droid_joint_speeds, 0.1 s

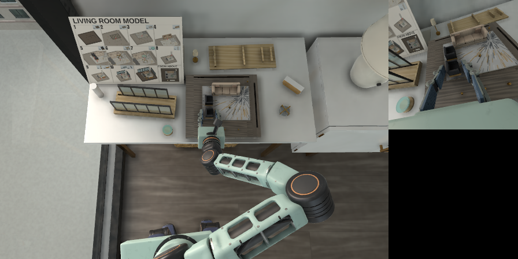R joints 71 77 42 128 -6 -50 121, 533 -163 63, 79 -9 -61, -11 -99 0, 50. Torso joints 459. Base. Camera 172 -62 1172, 27 -3 -96, -12 -99 0

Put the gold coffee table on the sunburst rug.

[0.09, -0.16, 0.06, 0.20, 0.06, -0.02, 0.00, 0.64, 0.000, 0.000, 0.000, 0.00]
